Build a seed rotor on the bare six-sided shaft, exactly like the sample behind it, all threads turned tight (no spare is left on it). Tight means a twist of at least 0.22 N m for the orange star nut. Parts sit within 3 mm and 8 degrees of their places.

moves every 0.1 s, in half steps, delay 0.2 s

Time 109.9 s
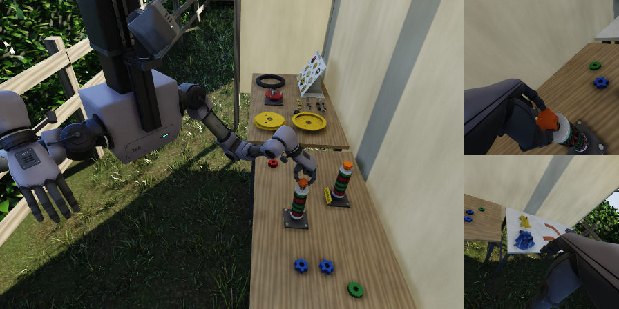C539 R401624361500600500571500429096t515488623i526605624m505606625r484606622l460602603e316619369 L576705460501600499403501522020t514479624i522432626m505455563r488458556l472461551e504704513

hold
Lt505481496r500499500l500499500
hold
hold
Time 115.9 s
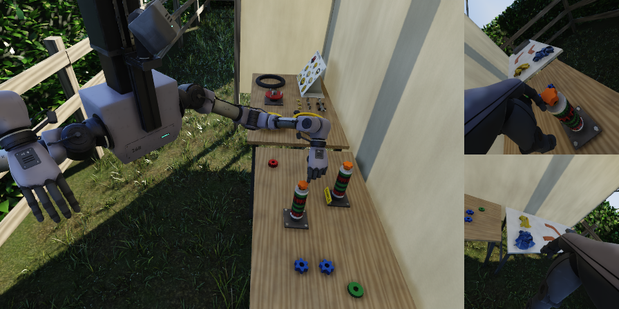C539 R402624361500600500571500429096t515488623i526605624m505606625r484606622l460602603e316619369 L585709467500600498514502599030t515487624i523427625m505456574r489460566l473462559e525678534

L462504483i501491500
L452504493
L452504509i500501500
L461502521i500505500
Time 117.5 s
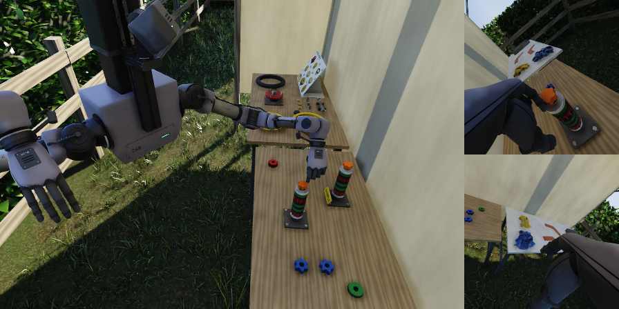C539 R402624361500600500571500429096t515488623i526605624m505606625r484606622l460602603e316619369 L585709468500600498514502599030t515487624i523426625m505456574r489460566l473462559e525678535

L496502496i501491500
Li501492500
hold
hold
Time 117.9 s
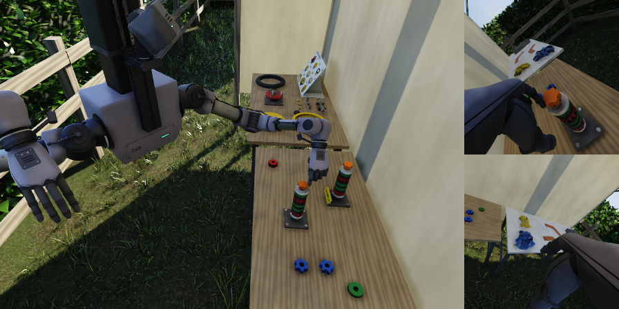C539 R402624361500600500571500429096t515488623i526605624m505606625r484606622l460602603e316619369 L585709467500600499514501599034t515487624i524419626m505456574r489460566l473462559e525679534

Li500497500
Li500498500
L494502494i500499500
L490502486
L481502481500500500500i500499500
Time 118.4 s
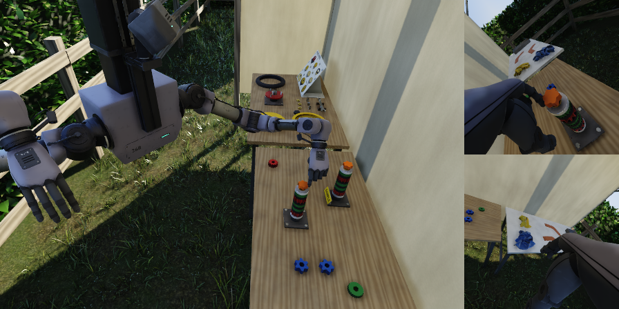C539 R402624361500600500571500429096t515488623i526605624m505606625r484606622l460602603e316619369 L585709467500600499513501599035t515487624i524418626m505456574r489460566l473462559e525679534

L468502483500498500500i500499500
L458502491i500500501
L454504503500500502500i500504500
L458504515500500502500i499508500
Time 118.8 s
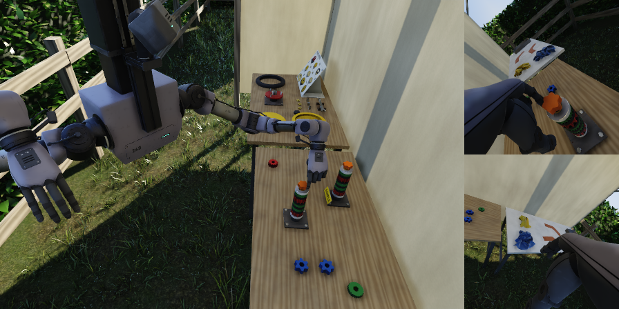C539 R402624361500600500571500429096t515488623i526605624m505606625r484606622l460602603e316619369 L581709463501600499512501599037t515487624i524414626m505456574r489460566l473462559e523680535

L467502523i499510499
L477502529500498500500i499511499
L491502530i499512499
L507502528500498502500i499511500
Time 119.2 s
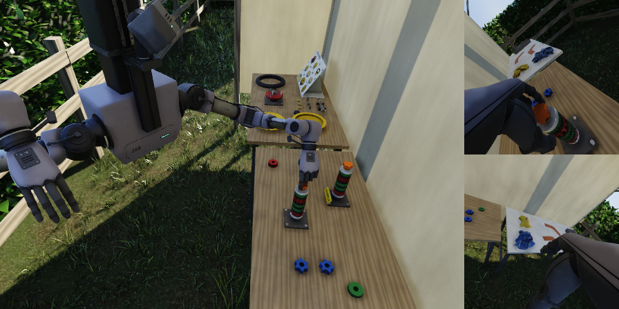C539 R401624361500600500571500429096t515488623i526605624m505606625r484606622l460602603e316619369 L573710466500600498511502599036t515487624i524415626m505456574r489460566l473462559e521674547

L521500525500498502500i499509500
L533500517
L544498509500496498500i500502500
L542500493i500496500
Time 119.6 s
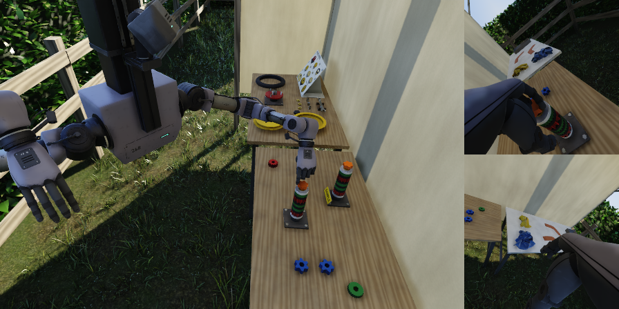C539 R401624361500600500571500429096t515488623i526605624m505606625r484606622l460602603e316619369 L576710472499600498510502599029t515487624i523429625m505456574r489460566l473462559e521670550

L534504485502496500500i501492501
L525504477502496500500i501490501
L515504470i501489501
L499502470500498500500i501488501
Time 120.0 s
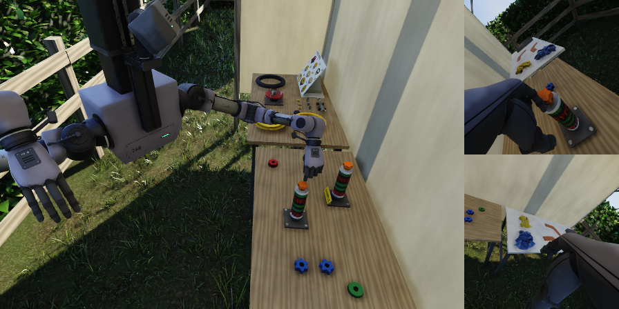C539 R402624361500600500571500429096t515488623i526605624m505606625r484606622l460602603e316619369 L583710471500600499508501600029t515487624i523429625m505456574r489460566l473462559e523676541

L485502472500498500500i501489501
L471502477500498500500i501490500
L459504481500498502500
L459504477
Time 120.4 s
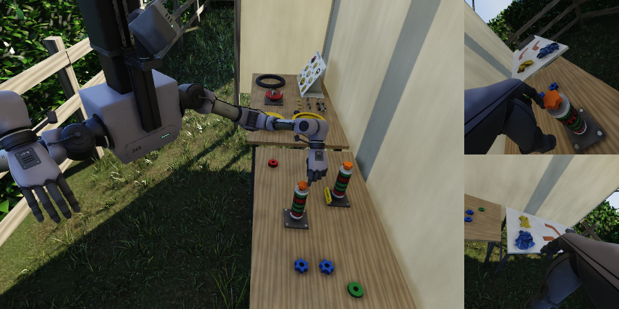C539 R402624361500600500571500429096t515488623i526605624m505606625r484606622l460602603e316619369 L583709465501600498505502600035t515487624i524417626m505456574r489460566l473462559e523680537

L473502469500498500500i500503500
L489500472500470500500i500505500
L496500488500434500500i500505500
L498502504500412500500i500505500
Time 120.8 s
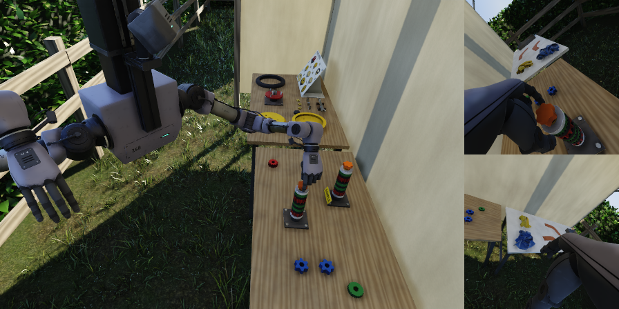C539 R401624361500600500571500429096t515488623i526605624m505606625r484606622l460602603e316618369 L577710460500600498502502600036t515487624i524415625m505456574r489460566l473462559e520683536

L498500506500408500500
L498500500500404500500
L498500500500406500500
L496502502500404498500
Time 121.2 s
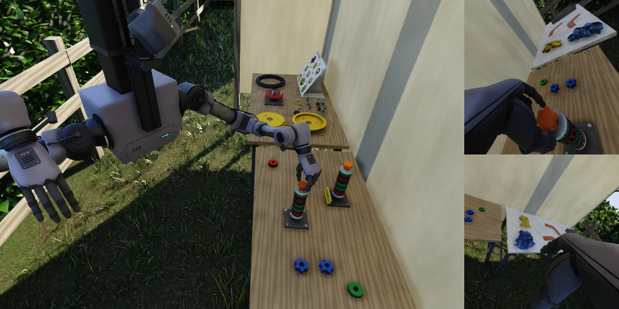C539 R401624361500600500571500429096t515488623i526605624m505606625r484606622l460602603e316619369 L577710460500600499437501577033t515487624i523420625m505456574r489460566l473462559e512691538

L496500502500406498500
L496500502502406500500
L496502500502406502500
L496502500502404502500
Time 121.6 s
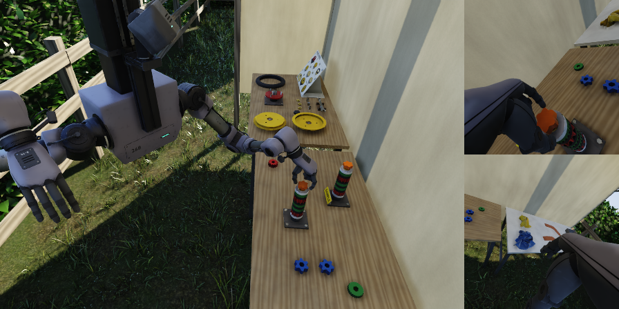C539 R401624361500600500571500429096t515488623i526605624m505606625r484606622l460602603e316618369 L576710461502600498402502520033t515487624i523421625m505456574r489460566l473462559e502706514

L496502498504408500500
L496500498504438500500
L496500496504472500500
hold
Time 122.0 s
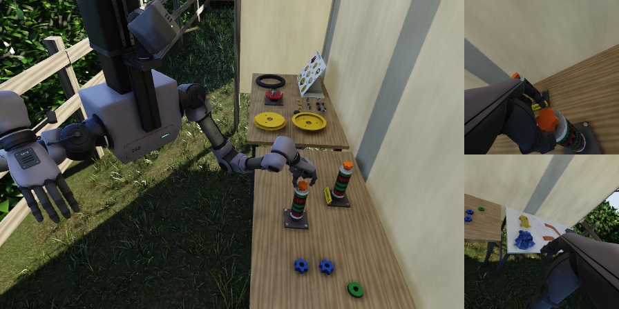C539 R401624361500600500571500429096t515488623i526605624m505606625r484606622l460602603e316618369 L575710460502600499408501460033t515487624i523421625m505456574r489460566l473462559e497707491

hold
hold
hold
L502502500500516500500t500499500i500503500
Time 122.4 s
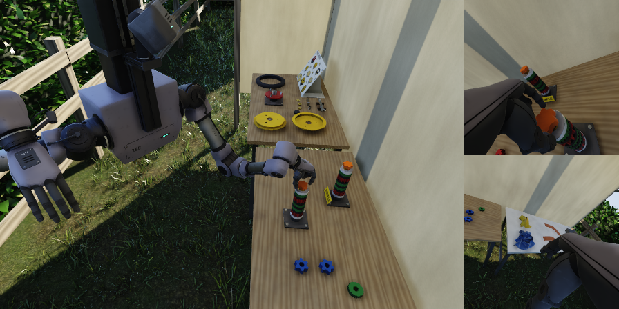C539 R401624361500600500571500429096t515488623i526605624m505606625r484606622l460602603e316619369 L575710460502600501409502458033t515487624i523421625m505456574r489460566l473462559e497707489

L502502500500532500500t499496500i499506500
L502502500500544502500t499492500i499509500
L502500500500550502500t500490500i499510500
L504500500498556500500t500489500i499511500
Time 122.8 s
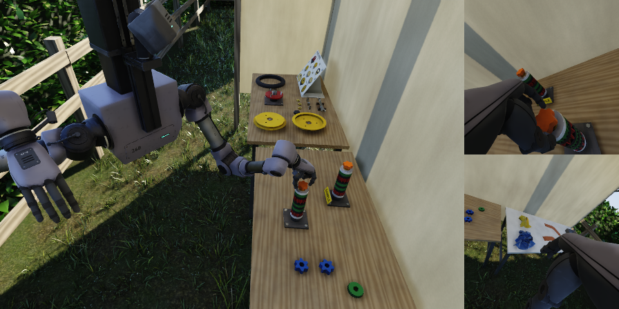C539 R401624361500600500571500429096t515488623i526605624m505606625r484606622l460602603e316619369 L575710460502600501404502472029t515485624i523425625m505456574r489460566l473462559e497708495

L502500500498552500500t501500500i500501500
L500498500498534500500t501487497i499512496m500500498r500500498l500500499
Lt502473492i498526490m500500497r500500497l500500497
L500500500500502500500t503463486i497534484m500500497
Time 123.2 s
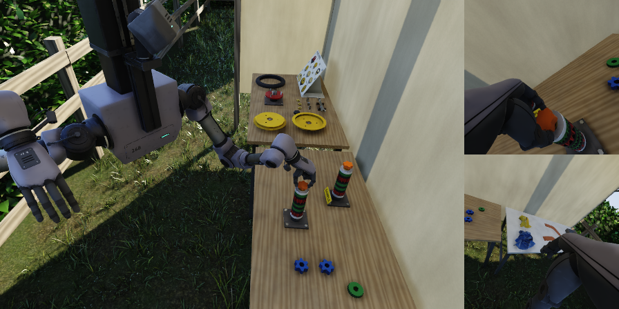C539 R402624361500600500571500429096t515488623i526605624m505606625r484606622l460602603e316619369 L576710460501600500400501510021t515480625i522431626m505456574r489460566l473462559e500707508

L500500500500502500500m500500497r500500497
L502498500500514500500t506463486i497536483m500500497r500500497l500500498
L502498500500526500500m500500497l500500498
L504498502500540500500i497536483m500500497r500500497l500500498
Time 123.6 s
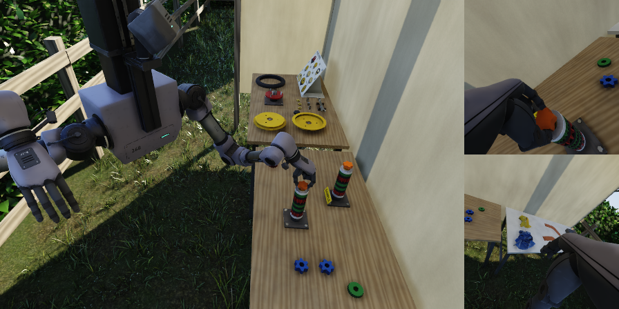C539 R401624361500600500571500429096t515488623i526605624m505606625r484606622l460602603e316619369 L576710460501600500401501512018t512477624i522432625m505456570r489460562l473462556e500707510

L504498500500554500500m500500497l500499498
L504498500500558500500
L504500500498558500500m500500497r500499498l500499498
L504500500498560500500
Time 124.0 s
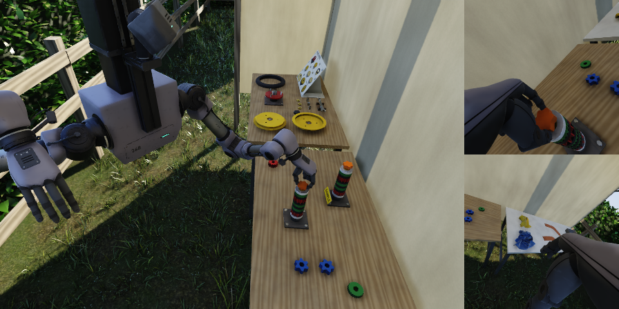C539 R401624361500600500571500429096t515488623i526605624m505606625r484606622l460602603e316619369 L576710460501600500410501543018t512477624i522432625m505456567r489460559l473462554e506701524

L504498500498560500500
L504498500500558500500t508463485m500499498r500499498l500499499
L504500500500558500500
L504500498498558500500
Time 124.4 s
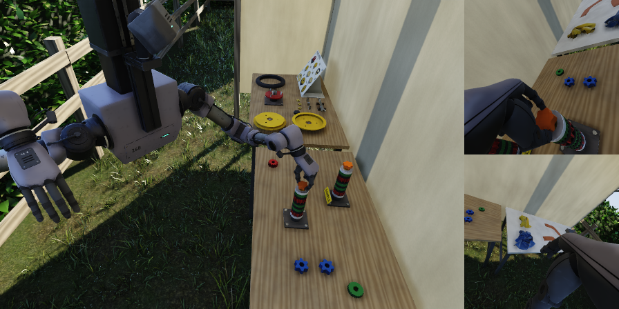C539 R401624361500600500571500429096t515488623i526605624m505606625r484606622l460602603e316619369 L576710460501600500440501580018t513477624i522432625m505456564r488459557l472461552e512691538

L504498498498558500500
L504498498500558500500
L502500498500560500500
L500500496498560500500
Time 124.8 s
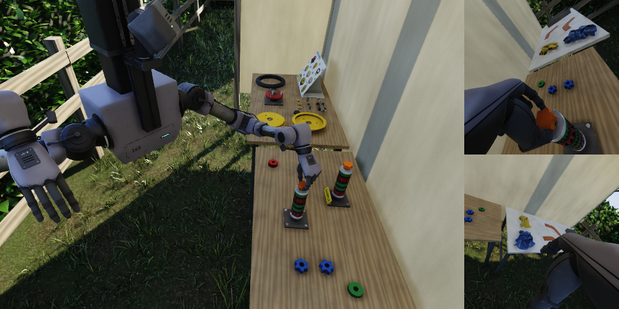C539 R401624361500600500571500429096t515488623i526605624m505606625r484606622l460602603e316619369 L577710459500600499478501597019t518478624i522432625m505455563r488458556l472460551e518684539

L500500500500500500500t498462485r500499500
Lt494462485
hold
hold
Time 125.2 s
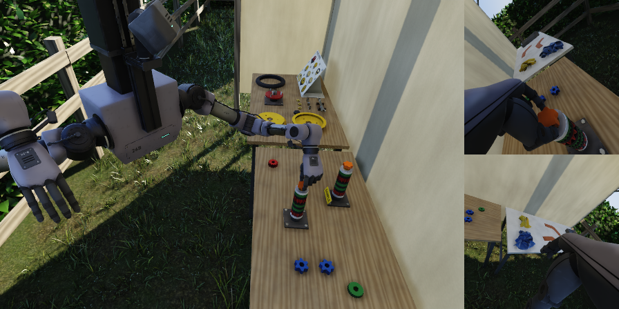C539 R402624361500600500571500429096t515488623i526605624m505606625r484606622l460602603e316619369 L577710459501600499488501599019t521478624i522432625m505455563r488457556l472460551e519684537

L500500500t497462486
Lt498464487i497534485
Lt498482496i499517495
L500498500t501500500i500500501
Lt500501500i500499500
L500498500
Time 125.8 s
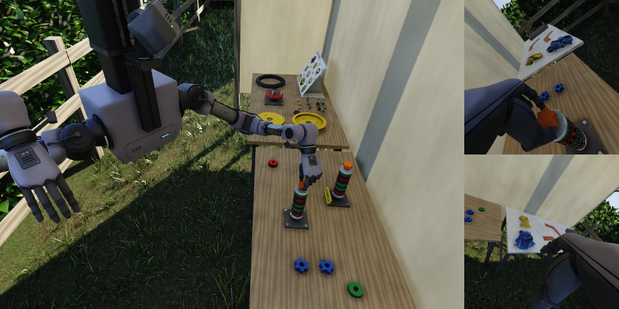C539 R401624361500600500571500429096t515488623i526605624m505606625r484606622l460602603e316619369 L577710459501600499487501599020t520479624i522432626m505455563r488457556l472460551e519684537

L500496500t499500499i500500499
Lt499501500i500499500
L500488500500500500500t499505500i500496500m500500501r500501501l500500501
L500476500500498500500t497507500i501491500m500501505r500501505l500501504
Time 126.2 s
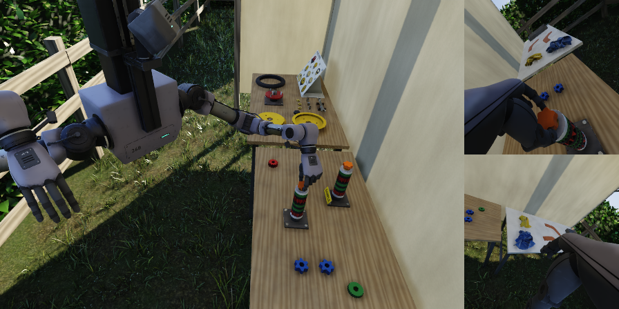C539 R401624361500600500571500429096t515488623i526605624m505606625r484606622l460602603e316619369 L577710459500600499488501599024t520481624i523429626m505455563r488457556l472460551e519684537

L500458500500488500500t497508500i501489500m500501506r500501505l500501504
L500444502500474500500t497508500i501489500m500500506r500501505l500501505
L500434502500464500500t498506500m500500506r500501505l500501504
L500434502498464500500t498503500m500500505r500501505l500501503
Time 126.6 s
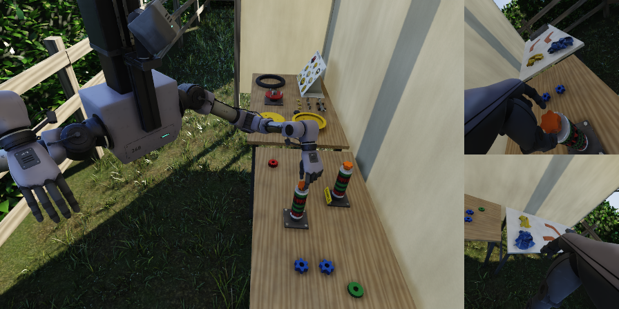C539 R401624361500600500571500429096t515488623i526605624m505606625r484606622l460602603e316619369 L577703459501600499482501598036t517488624i524419626m505456568r488458560l473461555e521680540

L500440500498468500500l500501502
L500456500500476502500m500500502
L500474500500486502500
hold
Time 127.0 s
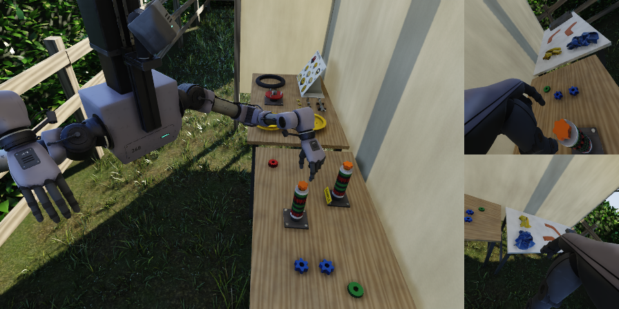C539 R402624361500600500571500429096t515488623i526605624m505606625r484606622l460602603e316619369 L577690460501600499458501591042t515493624i524414626m505456573r489459566l473462559e523675542

hold
hold
hold
hold
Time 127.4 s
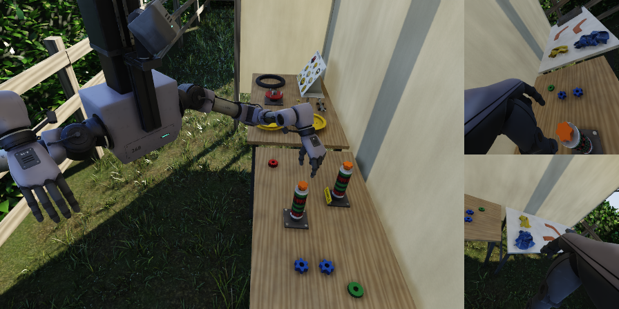C539 R401624361500600500571500429096t515488623i526605624m505606625r484606622l460602603e316619369 L577688460500600499455501589042t515493624i524414626m505456574r489459566l473462559e523675542

hold
L500498500
hold
hold
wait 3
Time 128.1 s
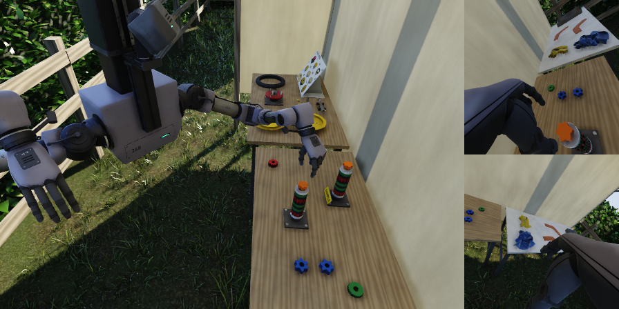C539 R401624361500600500571500429096t515488623i526605624m505606625r484606622l460602603e316619369 L577688460500600499455501589042t515493624i524414626m505456574r489459566l473462559e524675542

hold
hold
hold
hold
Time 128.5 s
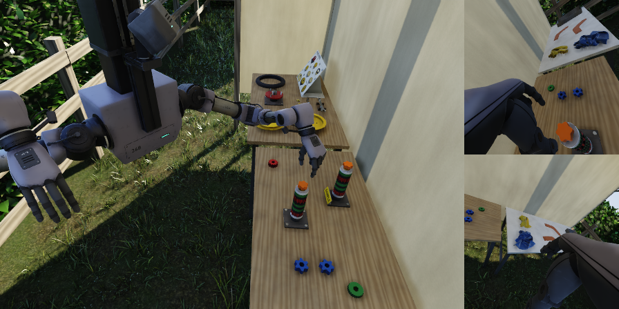C539 R401624361500600500571500429096t515488623i526605624m505606625r484606622l460602603e316619369 L577688460500600499455501589042t515493624i524414626m505456574r489459566l473462559e524675542

hold
hold
hold
hold
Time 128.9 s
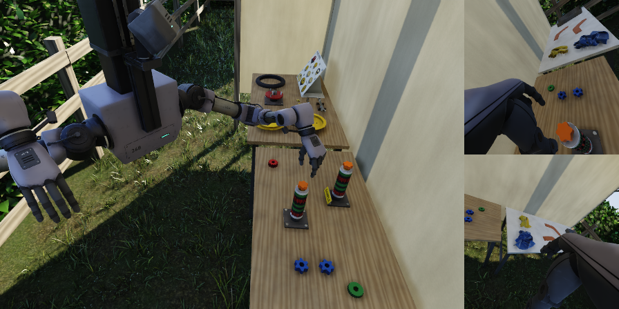C539 R401624361500600500571500429096t515488623i526605624m505606625r484606622l460602603e316619369 L577688460500600499455501589042t515493624i524414626m505456574r489459566l473462559e524675542

done
